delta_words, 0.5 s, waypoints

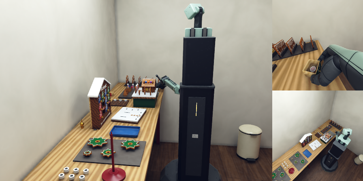R 224 730 2617, -56 71 43, 61 0 79, 32, tips 19 20 148, 19 91 150, 8 52 83, -13 49 74. Base. Camera 1611, -1 28 96, 100 2 0

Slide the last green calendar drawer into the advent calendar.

R up 10 tipaway 0 close 15t502519497i502481497m500500494r500501495 B500500500
